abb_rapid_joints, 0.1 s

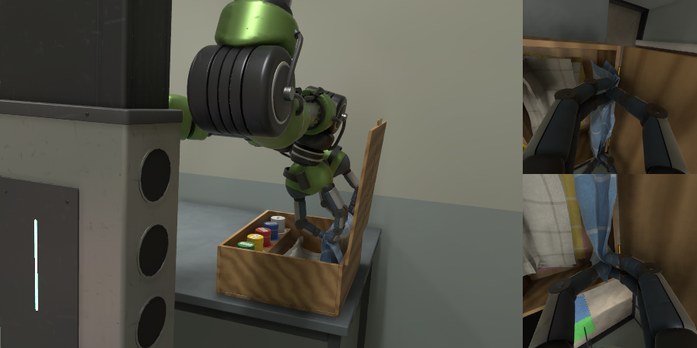R joints 1 -33 126 14 -92 87, 288 -261 934, 2 -44 -90, 3 -90 44, 0, tips 0 -10 141, 12 2 144, -12 2 145. L joints -41 16 70 62 -49 104, 477 -257 935, 1 -44 -90, 3 -90 44, 0, tips 0 6 141, 12 -7 145, -12 -5 145. Torso joints 784. Base. Camera -561 -433 1200, 92 34 -18, 36 -93 5
T_ROB_R: MoveAbsJ [1.3,-32.6,125.6,13.8,-92.0,87.1], vmax, fine, tool0;
T_ROB_R: g_MoveTo 0.0;
T_ROB_R: Set_thumb [0.0,-9.9,141.5];
T_ROB_R: Set_index [11.5,1.6,143.6];
T_ROB_R: Set_middle [-11.5,2.1,144.5];
T_ROB_L: MoveAbsJ [-41.1,16.2,69.5,62.1,-48.8,104.1], vmax, fine, tool0;
T_ROB_L: g_MoveTo 0.0;
T_ROB_L: Set_thumb [0.0,5.9,141.3];
T_ROB_L: Set_index [11.5,-6.7,145.2];
T_ROB_L: Set_middle [-11.5,-5.3,144.7];
Set_torso [783.6];
Set_base [0.0,0.0,0.0];

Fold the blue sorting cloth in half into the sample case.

T_ROB_R: MoveAbsJ [1.7,-32.3,124.1,14.1,-91.0,86.5], vmax, fine, tool0;
T_ROB_R: Set_thumb [0.0,5.4,133.9];
T_ROB_R: Set_index [11.5,-10.4,137.3];
T_ROB_R: Set_middle [-11.5,-12.2,137.2];
T_ROB_L: MoveAbsJ [-41.1,16.6,67.5,62.6,-48.2,102.9], vmax, fine, tool0;
T_ROB_L: Set_thumb [0.0,-8.8,133.9];
T_ROB_L: Set_index [11.5,9.3,136.8];
T_ROB_L: Set_middle [-11.5,8.3,138.3];
